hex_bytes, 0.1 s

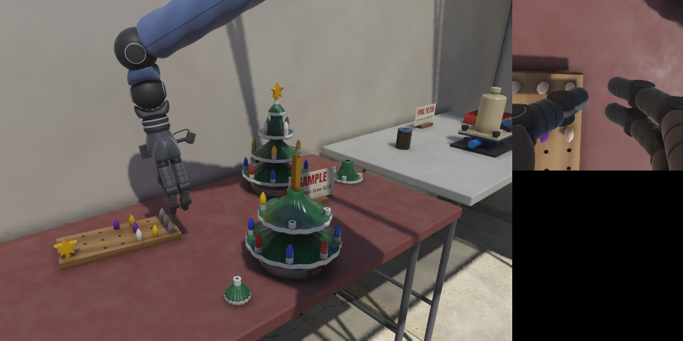R -194 417 844, 17 98 -10, 47 -17 -87, 18, tips 0 -21 176, 15 20 178, -15 19 178. Base. Camera 1268, 0 37 93, 100 0 0

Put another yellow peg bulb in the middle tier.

75178B839812819760E15800800800800800800800800800800800800
